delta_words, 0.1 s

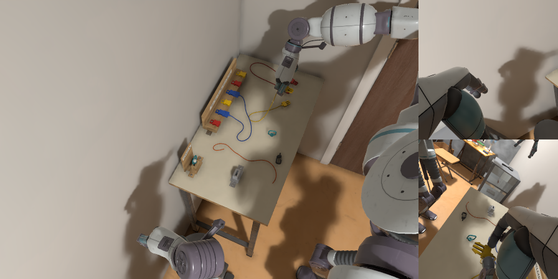R 248 1169 904, 0 100 1, -54 1 -84, 10, tips 24 36 133, 27 76 136, 9 56 79. L -155 1001 221, 0 100 0, 90 0 -44, 119, tips 21 14 152, 30 -130 154, 6 -130 154. Base. Camera 2130, -4 87 50, 100 5 0

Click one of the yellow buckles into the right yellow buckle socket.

R left 23 up 1 away 11 cw 21 tipleft 1 close 10t501508496i502490495m500499501 L right 0 B500500500
